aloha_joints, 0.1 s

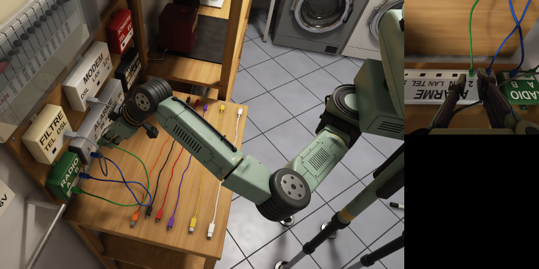R joints -66 100 75 89 -84 -73 -27, 870 192 183, 57 1 -82, -2 100 0, 23. Torso joints 599. Base. Camera 540 638 873, 9 -60 -79, -97 -22 6
[-1.150, 1.738, 1.309, 1.558, -1.463, -1.282, -0.475, 0.19, 0.599, 0.000, 0.000, 0.000]

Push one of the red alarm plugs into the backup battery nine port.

[-1.218, 1.796, 1.241, 1.622, -1.538, -1.338, -0.487, 0.19, 0.598, 0.000, 0.000, 0.000]
